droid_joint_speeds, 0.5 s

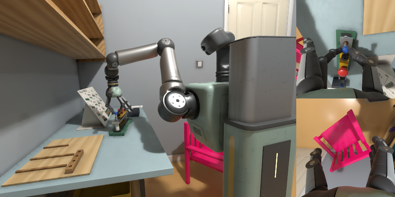R joints -18 141 18 97 -74 46 30, 485 -430 134, 0 0 -100, 0 100 0, 126, tips 0 -75 145, 23 74 147, 0 74 147, -23 74 147. L joints 144 -15 104 114 68 49 58, 377 458 141, -1 -1 -100, 33 94 -1, 14, tips 0 16 145, 23 -88 141, 0 -15 147, -23 -94 137. Torso joints 447. Base. Camera -491 492 338, 95 -26 -15, -27 -96 -6

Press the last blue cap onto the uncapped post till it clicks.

[0.00, 0.00, 0.00, 0.00, 0.00, 0.00, 0.00, 0.00, 0.000, 0.000, 0.000, 0.000, 0.000, 0.000, 0.000, 0.000, 0.000, 0.000, 0.000, 0.000, -0.03, 0.00, 0.01, 0.02, -0.01, -0.03, -0.02, 1.00, 0.000, 0.000, 0.000, 0.000, 0.000, 0.000, 0.000, 0.000, 0.000, 0.000, 0.000, 0.000, 0.000, 0.000, 0.000, 0.000]
